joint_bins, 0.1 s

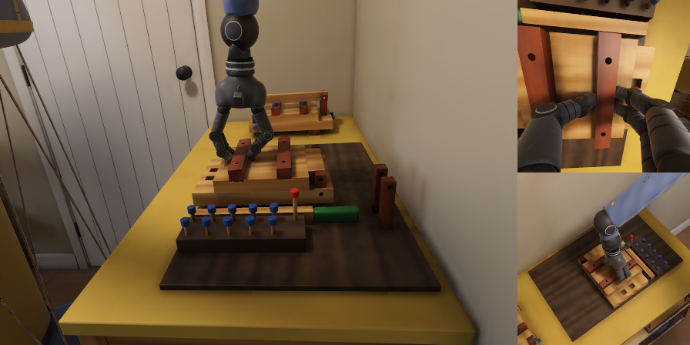R joints 89 39 -120 104 -61 -4 -13, 671 -230 117, -8 2 -100, -97 24 8, 24, tips 0 -22 174, 15 24 178, -15 24 178. Torso joints 921. Base. Camera 605 -980 394, 12 91 -40, 98 -17 -8

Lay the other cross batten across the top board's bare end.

126 127 127 127 129 127 127 16 128 128 128 128 128 128 128 128 128 132 128 128 128
